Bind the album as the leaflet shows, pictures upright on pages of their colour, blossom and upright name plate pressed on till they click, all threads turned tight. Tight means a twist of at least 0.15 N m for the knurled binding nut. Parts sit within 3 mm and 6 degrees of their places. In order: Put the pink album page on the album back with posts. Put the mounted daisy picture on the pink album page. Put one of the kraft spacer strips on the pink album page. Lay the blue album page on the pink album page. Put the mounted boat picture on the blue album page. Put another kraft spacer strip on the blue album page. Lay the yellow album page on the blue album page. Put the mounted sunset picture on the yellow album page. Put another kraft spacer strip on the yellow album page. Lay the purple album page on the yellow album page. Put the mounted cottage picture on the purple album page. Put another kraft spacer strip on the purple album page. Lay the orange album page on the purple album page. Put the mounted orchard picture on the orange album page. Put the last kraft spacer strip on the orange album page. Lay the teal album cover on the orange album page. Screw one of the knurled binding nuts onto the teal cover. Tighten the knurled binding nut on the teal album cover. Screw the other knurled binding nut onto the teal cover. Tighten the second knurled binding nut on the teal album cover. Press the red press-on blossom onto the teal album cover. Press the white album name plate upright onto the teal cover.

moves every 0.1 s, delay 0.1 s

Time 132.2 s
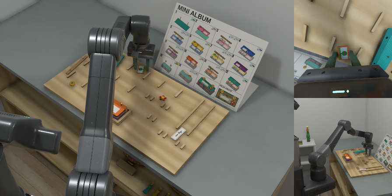C547 R494786551500600500402500521042e469686472

hold
R500499499500500500487
hold
hold
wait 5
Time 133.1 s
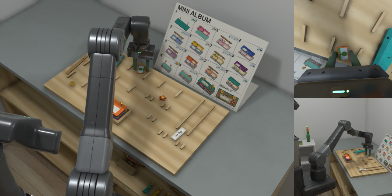C547 R494786551500600500402500521033e469686472

hold
hold
R500494499500500500495
R499487497500502500500
R494472491501509500500
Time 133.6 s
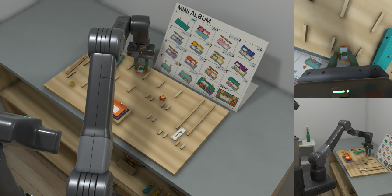C547 R494785551500600500402500521033e469686472

R488460482502518500500
R480458470503531500500
R474468461503541501500
R470482456504546502500
